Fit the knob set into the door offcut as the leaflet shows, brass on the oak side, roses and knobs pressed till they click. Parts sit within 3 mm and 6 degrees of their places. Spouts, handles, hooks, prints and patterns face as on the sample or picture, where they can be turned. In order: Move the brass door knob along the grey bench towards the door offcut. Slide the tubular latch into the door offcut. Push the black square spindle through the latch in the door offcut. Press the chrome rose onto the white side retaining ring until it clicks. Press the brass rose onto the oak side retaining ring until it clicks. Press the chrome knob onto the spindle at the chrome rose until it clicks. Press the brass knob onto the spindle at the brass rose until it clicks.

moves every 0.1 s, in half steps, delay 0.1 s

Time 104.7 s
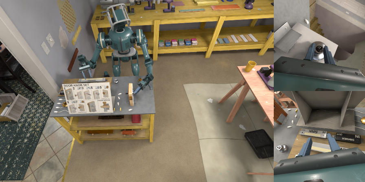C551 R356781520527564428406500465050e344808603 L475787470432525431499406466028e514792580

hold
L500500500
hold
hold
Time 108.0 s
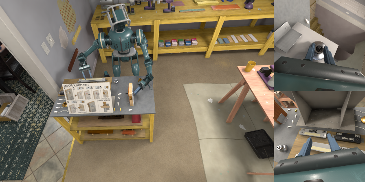C551 R356782520527564428406500465050e318788617 L475787470431526432499406466028e514792580

hold
L500500500
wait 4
L502500501500500500516
hold
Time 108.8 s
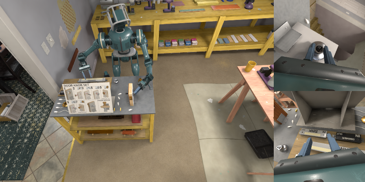C551 R356782521527564428406500465050e317788618 L475787470431526432499406466028e514792580

L500500500
hold
R489502495500504500514 L510498506
R464506487500512500500 L533492523
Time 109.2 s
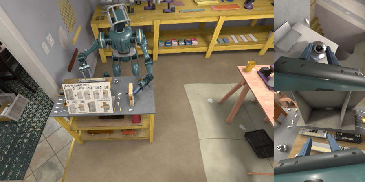C551 R356782520527564428406500465050e317788618 L475786470431526432499406466044e515792581

R434512478500518500500 L550488536499500497506
R409518472502526501500 L550488545495504492500
R396520466502530501500 L540490549492506483500
R392520465500532500500 L526494549490510475500
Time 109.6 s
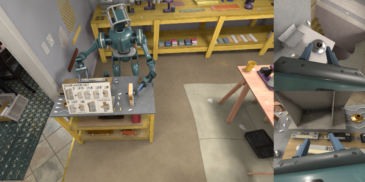C551 R343784516518565426403500477064e317787619 L484784477432527432496406467044e522795585

R391520467500534500500 L514498549489512469500
R391520467500534500500 L511500547485512467500
R392520465502532501500 L511500547485512467500
R392520465501532503500e509498470 L511500547487514468500
